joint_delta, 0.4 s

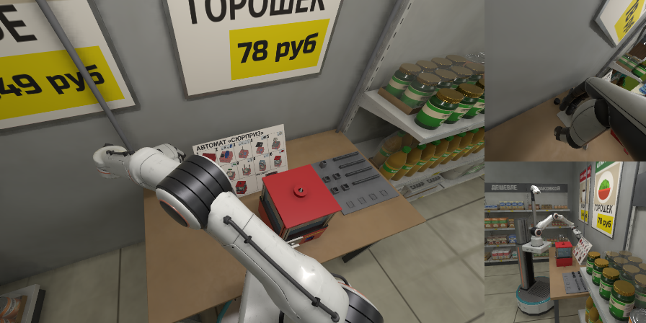R joints -67 54 67 -73 83 101, 499 585 163, 19 4 -98, 83 -54 14, 40, tips 21 36 177, 33 97 178, 9 97 178, -14 57 94, -30 55 84. Torso joints 574. Base. Camera 16 175 868, 63 12 -77, 19 -98 0

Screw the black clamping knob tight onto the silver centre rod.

R538657362494461526499t500500500i500500501m500500500r500500500l500500500 B500500500
